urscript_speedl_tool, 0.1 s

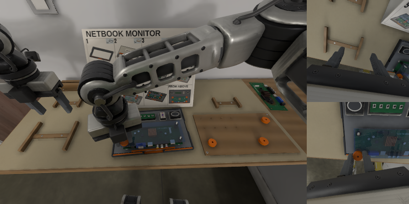R -87 337 161, 0 100 0, 94 0 33, 25. L -305 291 240, 0 100 0, 100 0 8, 70. Base. Head 4 47. Camera 1255, 0 73 68, 100 0 0

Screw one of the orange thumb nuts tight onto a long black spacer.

speedl(in_tool([0.000, 0.000, 0.000, 0.00, 0.00, 1.79]), a=5) # right
rq_move(255) # right
speedl(in_tool([0.000, 0.000, 0.000, 0.00, 0.00, 0.00]), a=5) # left
rq_move(92) # left
set_base([0.000, 0.000, 0.00])
set_head([0.00, 0.00])
